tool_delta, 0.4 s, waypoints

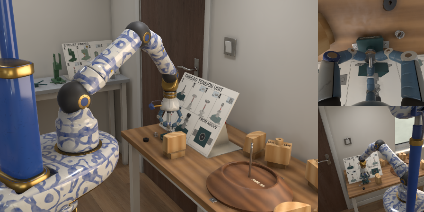R 48 654 1614, 0 100 0, 11 0 99, 23, tips 0 -21 132, 17 8 132, -17 9 132. Base. Camera 719, 0 32 95, 100 0 0

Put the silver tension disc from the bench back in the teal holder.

R500500500500500498502t500499500i502501500m499501500 B500500500
